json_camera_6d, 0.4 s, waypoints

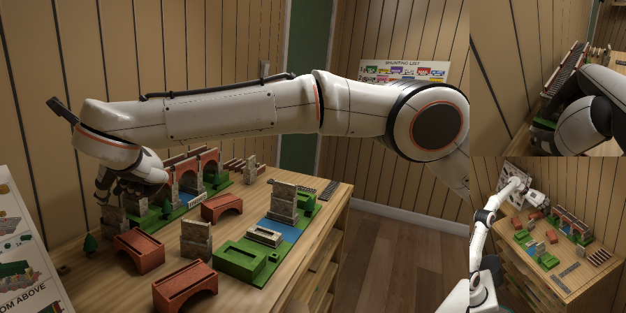R -269 82 655, -54 67 51, 41 -32 86, 10, tips 21 44 176, 24 88 178, 7 62 106, -14 57 94, -30 55 85. Base. Camera 417, 2 -95 -32
{"arm": {"position": [-0.269, 0.082, 0.655], "rotation": [-0.737, -0.669, 0.102, 0.407, -0.317, 0.857], "gripper": 0.010, "thumb": [0.021, 0.044, 0.176], "index": [0.024, 0.088, 0.178], "middle": [0.007, 0.062, 0.106], "ring": [-0.014, 0.057, 0.094], "little": [-0.030, 0.055, 0.085]}, "base": [0.000, 0.000, 0.000]}

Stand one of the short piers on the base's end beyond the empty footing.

{"arm": {"position": [-0.269, 0.117, 0.666], "rotation": [-0.735, -0.669, 0.109, 0.415, -0.316, 0.853], "gripper": 0.010, "thumb": [0.021, 0.044, 0.177], "index": [0.025, 0.089, 0.178], "middle": [0.006, 0.062, 0.106], "ring": [-0.014, 0.057, 0.094], "little": [-0.030, 0.055, 0.085]}, "base": [0.000, 0.000, 0.000]}
